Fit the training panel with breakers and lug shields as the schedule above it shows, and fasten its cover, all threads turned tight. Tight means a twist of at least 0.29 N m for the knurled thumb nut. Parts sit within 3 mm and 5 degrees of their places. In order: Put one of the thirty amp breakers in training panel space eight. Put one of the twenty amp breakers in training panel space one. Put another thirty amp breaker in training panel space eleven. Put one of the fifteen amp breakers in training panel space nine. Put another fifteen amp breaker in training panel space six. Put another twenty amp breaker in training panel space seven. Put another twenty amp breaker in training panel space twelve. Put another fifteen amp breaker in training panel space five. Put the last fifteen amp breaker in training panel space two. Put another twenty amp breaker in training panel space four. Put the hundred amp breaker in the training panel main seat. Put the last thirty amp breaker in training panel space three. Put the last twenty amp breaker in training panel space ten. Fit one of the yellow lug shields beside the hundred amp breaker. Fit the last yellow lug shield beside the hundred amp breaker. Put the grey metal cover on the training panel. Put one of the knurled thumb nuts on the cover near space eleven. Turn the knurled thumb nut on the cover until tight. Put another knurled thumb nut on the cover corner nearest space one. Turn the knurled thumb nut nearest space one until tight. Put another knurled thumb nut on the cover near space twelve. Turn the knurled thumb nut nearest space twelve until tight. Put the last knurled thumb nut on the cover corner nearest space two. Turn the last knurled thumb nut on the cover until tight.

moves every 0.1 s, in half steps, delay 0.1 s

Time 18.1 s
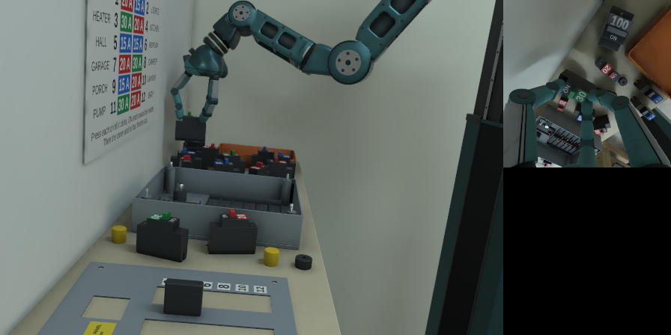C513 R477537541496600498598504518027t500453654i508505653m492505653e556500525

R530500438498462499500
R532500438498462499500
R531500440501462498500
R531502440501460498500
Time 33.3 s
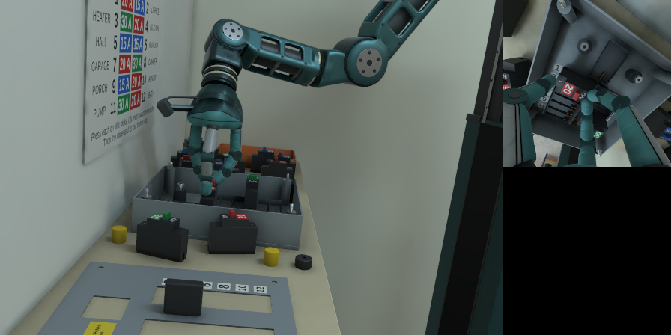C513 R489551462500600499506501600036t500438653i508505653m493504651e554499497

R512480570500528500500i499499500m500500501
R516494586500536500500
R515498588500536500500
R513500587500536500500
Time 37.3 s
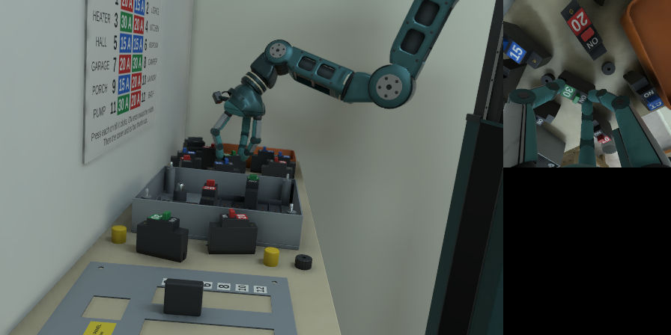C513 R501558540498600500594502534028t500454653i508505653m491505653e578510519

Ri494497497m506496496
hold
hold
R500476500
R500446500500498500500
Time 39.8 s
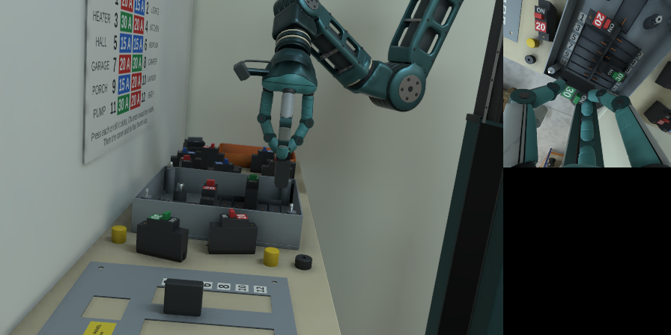C513 R518537460500600498506502600028t500454653i508505653m491505653e574509500

hold
hold
R498518499501500503500
R498536496501502505500
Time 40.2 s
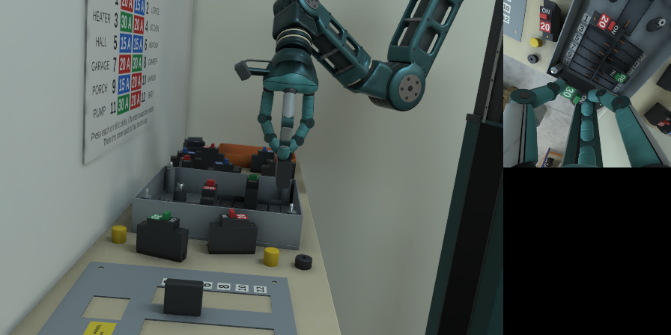C513 R518538460499600498505502600028t500454653i508505653m491505653e575509500

R499548497
R500554500
R500550500
R500542500
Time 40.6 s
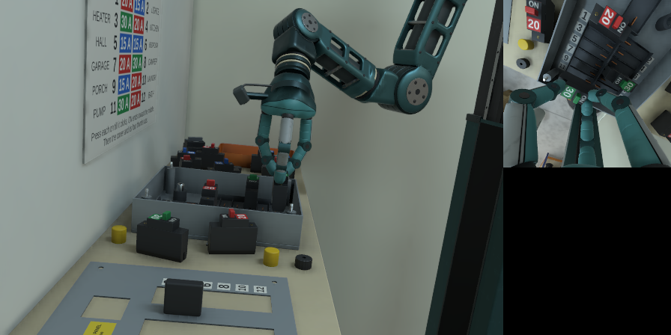C513 R518549460498600499506501600028t500454653i508505653m491505653e579510502

R500534500
R500526500
R500522500
R502522501
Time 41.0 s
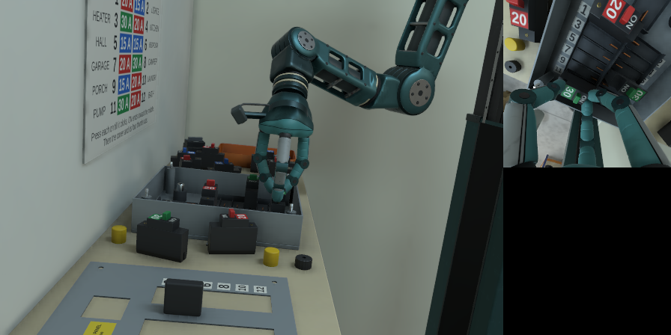C513 R518555460497600499506502600028t500454653i508505653m491505653e580511502

R502522501
R502528501
R500528500t500509499
R500526500t500514497
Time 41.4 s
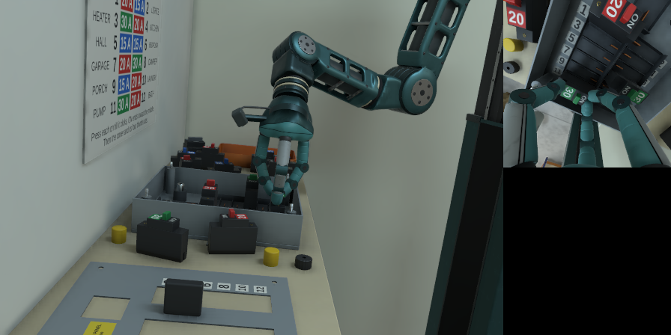C513 R518556460496600497506503600028t500454653i508505652m491505652e581511502

R501514498t500519496m505497498
R501502498t500525494
R501496498t500530492
R501492498t500534489
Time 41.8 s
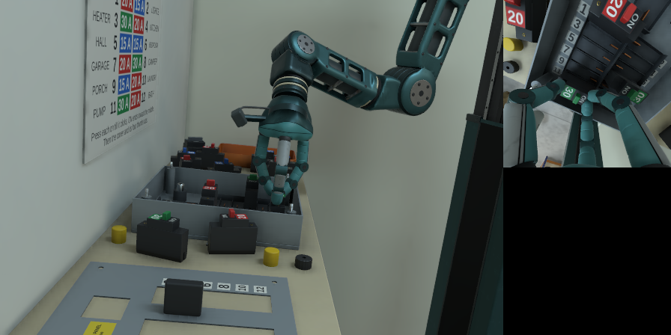C513 R518556460497600498506502600028t500454653i508505653m491505652e581511502

hold
hold
Rt500488500i498499499m503498500
Rt500470497i497498498m505497499
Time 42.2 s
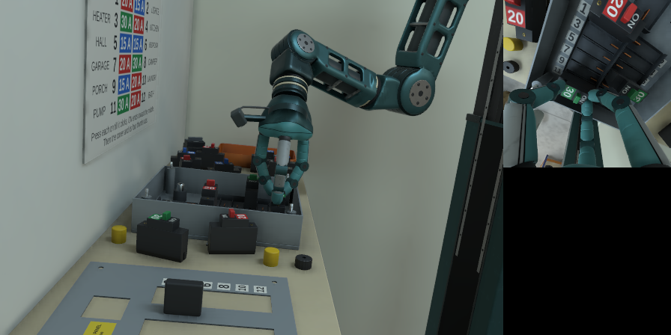C513 R518555460498600499506501600029t500453653i509505653m491505653e580511502

Rt500468497i495497498m507496499
Ri494497497m508496498
Rt500502501i494496497m508495496
Rt500512502i494496496m508496494
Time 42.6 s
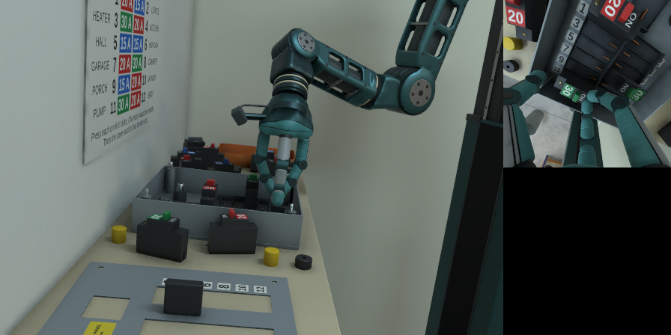C513 R518555460498600499506501600046t500424651i508504653m493504654e580511502

Rt500513502m504498496
hold
hold
hold
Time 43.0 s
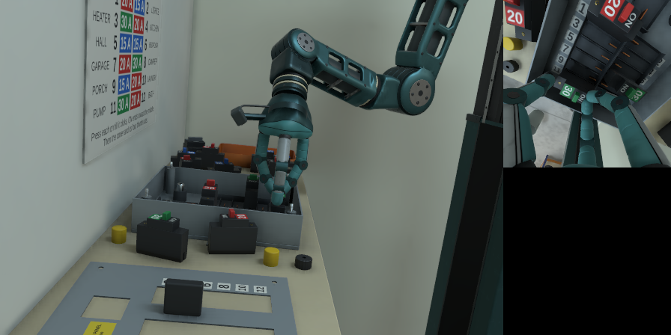C513 R518555460498600499506501600037t500436653i507504652m492504653e580511502

R500474500501500498500
R499454506502502497500
R492462525502516497500t500501500i501501501m500500499
R485482545502530497500m501500500
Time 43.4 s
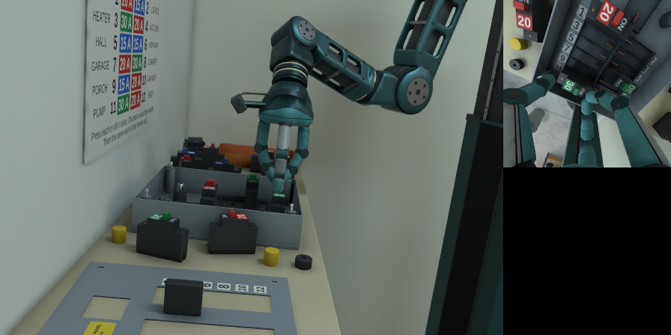C513 R517548462499600500511500599036t500437653i506503652m493504652e579510502

R483494555501536498500t500501500
R482498557500536500500t500501500m501500500
R482500554500536500500
R482502554500536500500
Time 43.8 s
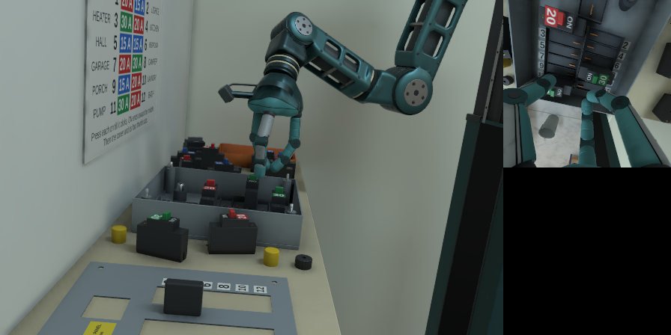C513 R513547474500600500537500593037t500438653i507504653m492505653e580511505

R482502554500536500500
R482502554502538501500
R480500553501538503500
R482500554499536502500
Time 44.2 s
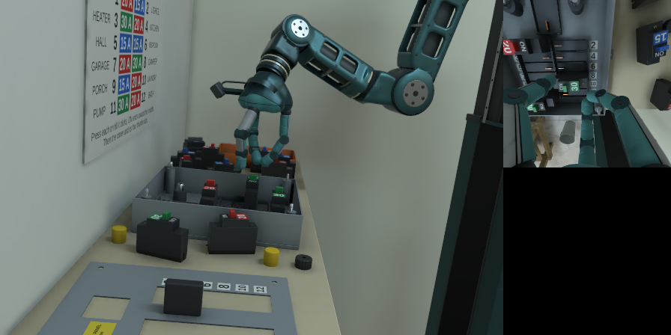C513 R509548486499600499562501579037t500438653i507504653m492505653e582511508

R482502554500536500500
R482502554502536501500
R482500554502536501500
R482500554500536500500
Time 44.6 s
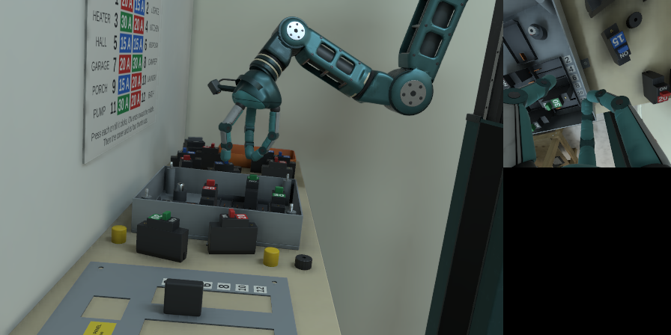C513 R505548498499600499581501559037t500438653i507504653m492505653e582512510

R482502554500536500500
R482504554500536500500
R481508552501536503500
R483512548501534503500
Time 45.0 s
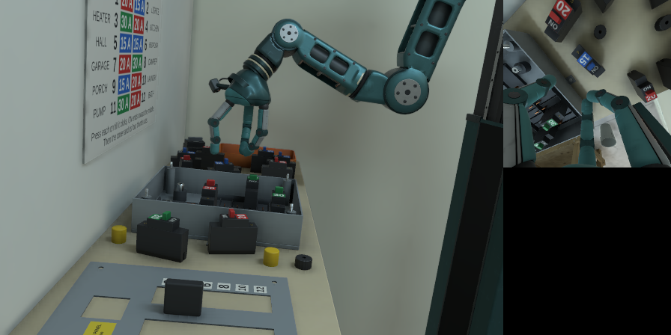C513 R501549510498600499594502535037t500438653i507504653m492505653e581511511

R487512537500526500500
R490508524500518500500
R496506511502510501500
R500502504
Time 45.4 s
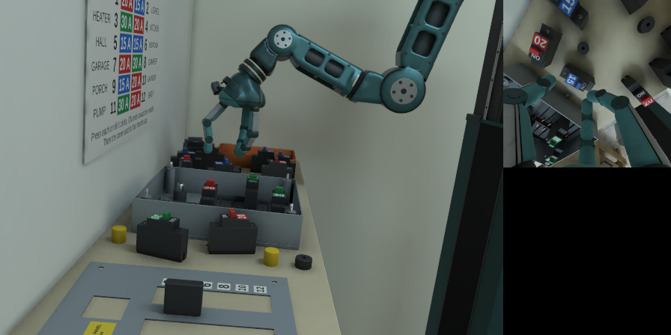C513 R499551516498600499598502520037t500438653i507504653m492505653e581511512

hold
R500500500
hold
hold
R500516500
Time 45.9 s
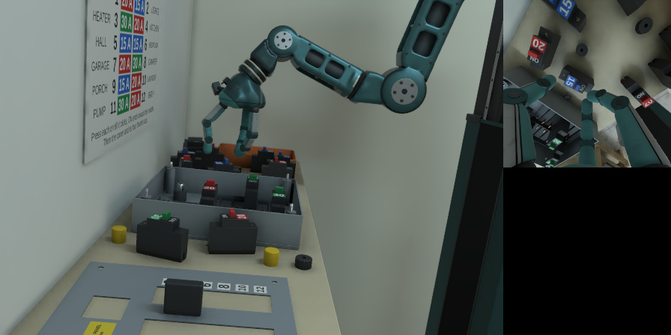C513 R499551516498600500598502520037t500438653i507504653m492505653e581511512

R500532500
R498536499
R496530500
R497518501
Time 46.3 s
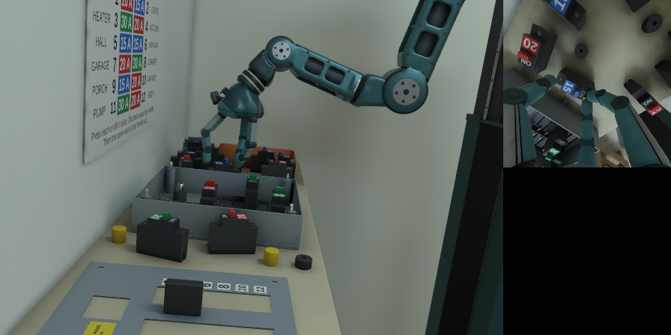C513 R498558516498600500598502520037t500438653i507504653m492505653e582511512

hold
R500500500
hold
Rt500514500
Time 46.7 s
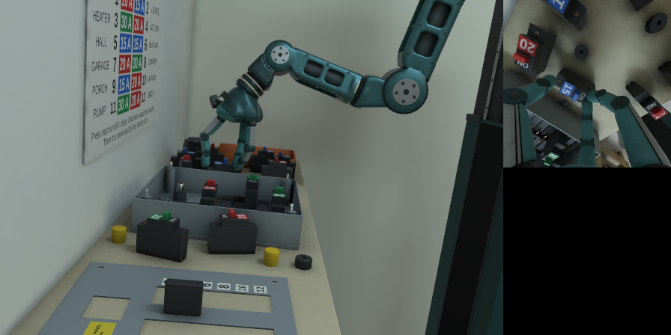C513 R498558516498600500598502520037t500438653i507504653m492504653e582511512

Rt500521500
hold
Rt500514499
Rt500520497
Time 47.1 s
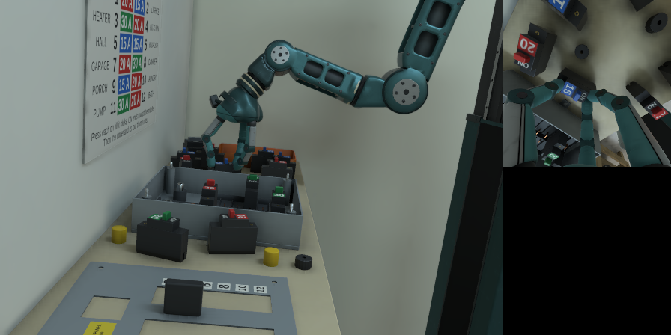C513 R498558516498600500598502520028t500452653i508505653m492505653e582511512

Rt500526495i498499499m502499499
R500502500t500531492i497498498m503498498
Rt500533491i496498498m504498498
Rt500534490i494497497m505497498
Rt500534489i493496496m506496497
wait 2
R500476500
R500448500
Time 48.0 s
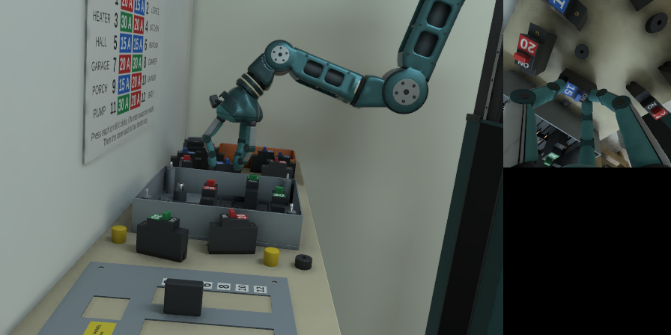C513 R499557516498600500598502520027t500454653i509505653m492505653e581511512

R497422501500490500500
R500412500500478500500
R501422494500470500500
R503440483501464498500
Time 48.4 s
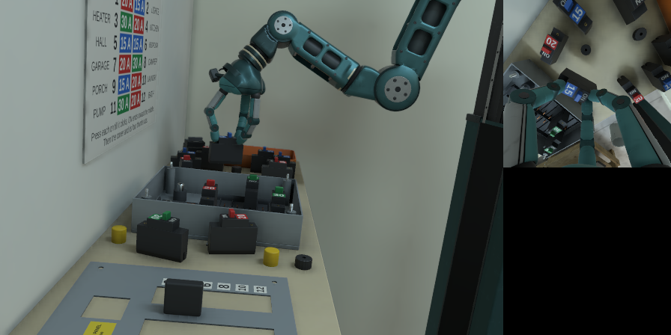C513 R498540515497600500594502534027t500454653i509505653m491505653e576510513

R508466463499462497500
R514488445498462499500
R517498436500462500500
R518500434500462500500
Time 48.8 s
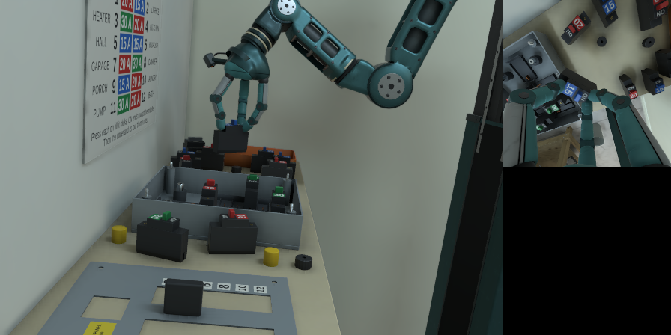C513 R501536505498600500581502559027t500454653i509505653m491505653e574509511

R518500434498462499500
R518502434498462499500
R517502433498462499500
R518502434498462499500
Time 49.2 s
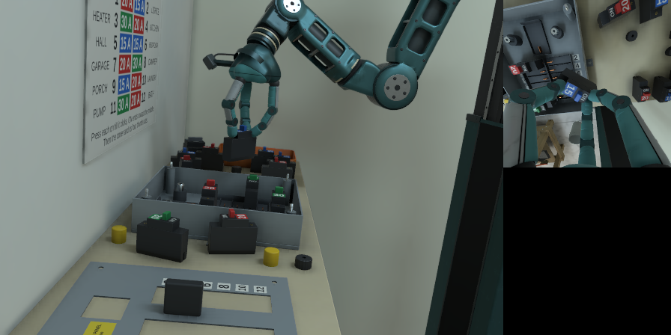C513 R505536490499600499561501580027t500454653i509505653m491505653e574509508

R518500434500462500500
R517500433500462500500
R516500435498462499500
R517500436497462501500
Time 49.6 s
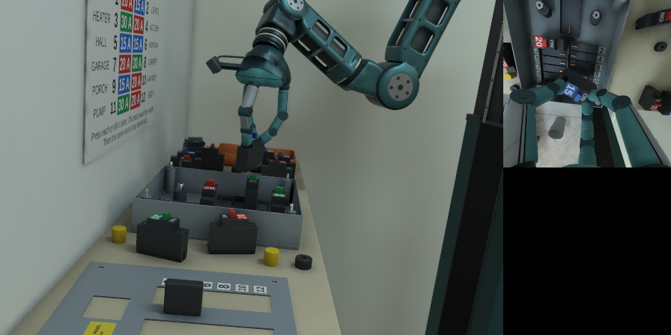C513 R509536476500600499535501594027t500454653i509505653m491505653e573509504

R517500436497462501500
R516500438498464499500
R514500450498472499500
R511500467498482499500
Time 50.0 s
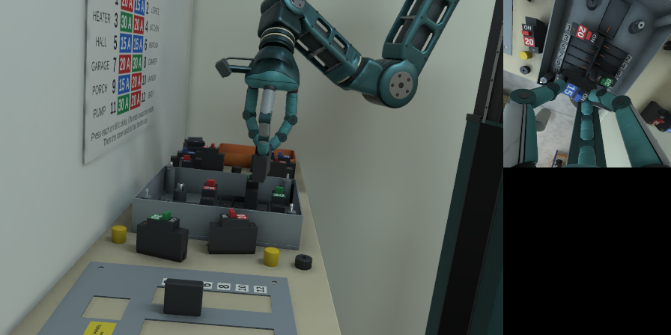C513 R512537463500600498510502599027t500454653i509505653m491505653e570508500

R506498482500490500500
R501498494
R500498500497498501500
R500500500
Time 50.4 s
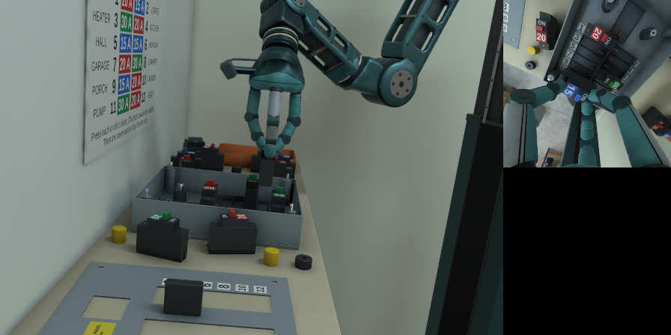C513 R513536460500600498505502600027t500454653i509505653m491505653e570507499

R500500500
hold
R500502500
R501518498503500499500
R502536497503498499500
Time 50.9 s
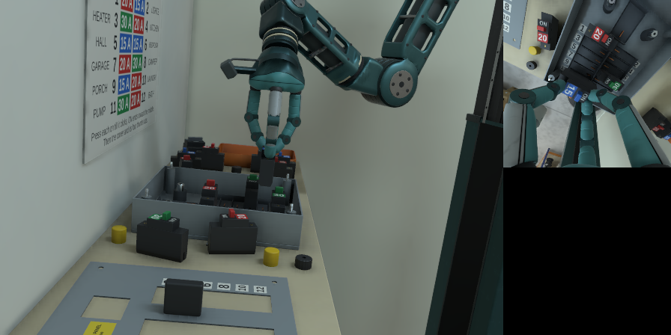C513 R513537460500600498505502600027t500454653i509505653m491505653e570508499

R502548497
R501554498
R500550500
R499542502
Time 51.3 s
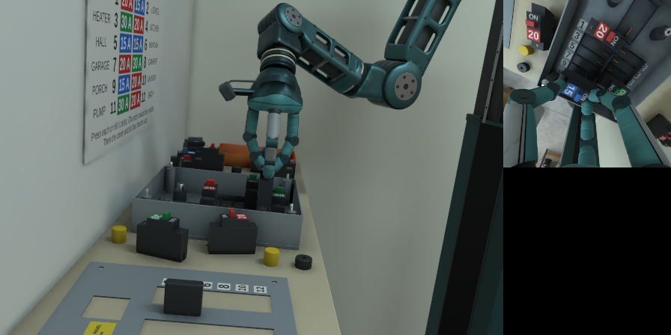C513 R513548460501600499504501600027t500454653i509505653m491505653e573509500

R501532503500500500500
R502526501
R500522500
R500522500
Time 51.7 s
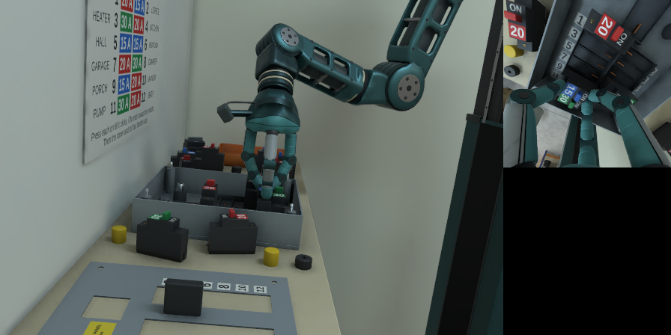C513 R513555460501600499504501600027t500454653i509505653m492505653e574509501

R502522501
R503530499t500509499m505497498
R501530498t500514498
R501526498t500519496i494497497
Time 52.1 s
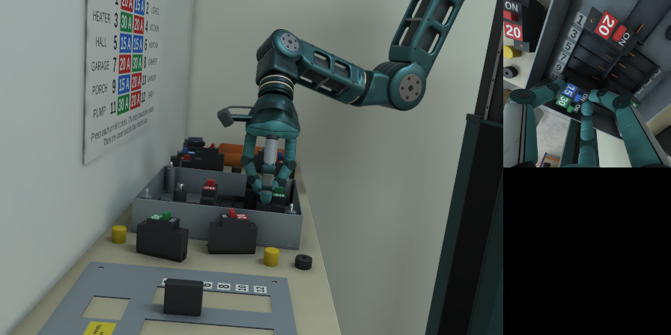C513 R513556460499600498504502600028t500453653i508505652m492505652e574509501

R501514498t500524495
R501502498t500529493
R501496498t500533491
R501494498
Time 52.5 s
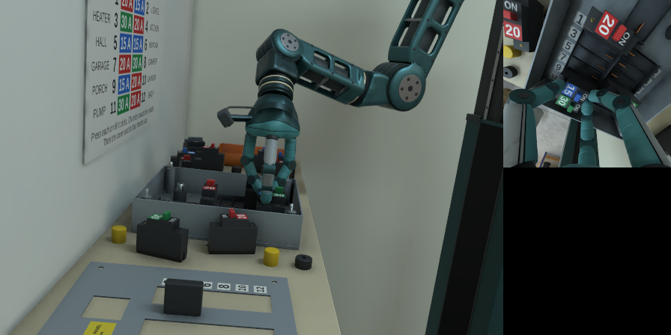C513 R513556460500600498504502600028t500454653i509505652m492505653e575509501

hold
R500494500t500507499
Rt500512498
Rt500517497
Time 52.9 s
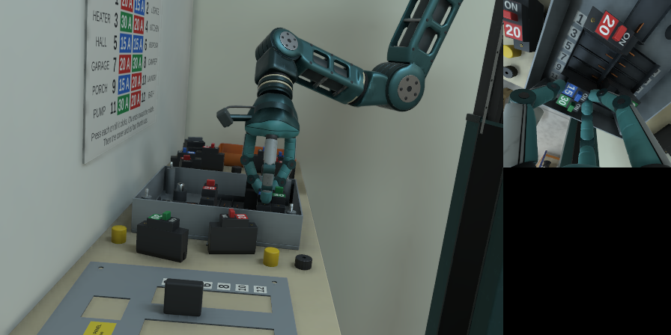C513 R513555460501600499504501600028t500453653i509505653m492505653e574509501

Rt500495500i498499500m501499499
Rt500476498i496498499m502499498
Rt500469496i495497499m503498497
Rt500473495i494496497m504497496
Rt500497500i493496497m505497497
